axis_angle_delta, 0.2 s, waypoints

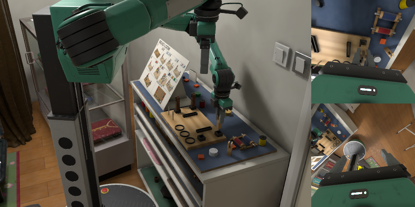R 467 -307 559, 0 0 -100, 0 -100 0, 110. L 554 88 122, 1 1 -100, 48 -88 -1, 17. Base. Camera 460 -1191 911, -13 86 -49, 99 14 -2

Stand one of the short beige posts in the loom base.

right position: 0.0 0.0 0.0; rotation: -0.68 -0.73 0.02 0.1
left position: 0.0 0.0 -1.3; rotation: -0.25 -0.25 -0.93 0.2; gripper: 0.9
